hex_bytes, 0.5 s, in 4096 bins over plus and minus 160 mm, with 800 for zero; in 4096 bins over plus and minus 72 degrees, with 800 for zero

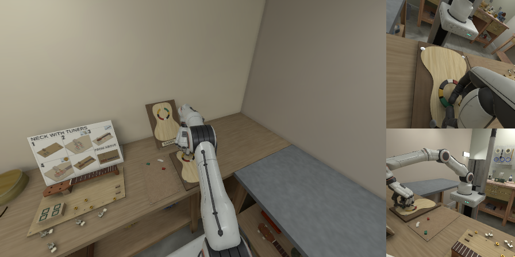R -29 695 694, 6 99 16, -14 17 -98, 0, tips 24 50 155, 26 79 157, 9 64 89, -15 61 79, -31 60 72. Base. Camera 726, 0 58 82, 100 0 0

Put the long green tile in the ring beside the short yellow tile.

7FE80985D7FB80E846FFF800800800800800800800800800800800800800800800800800800
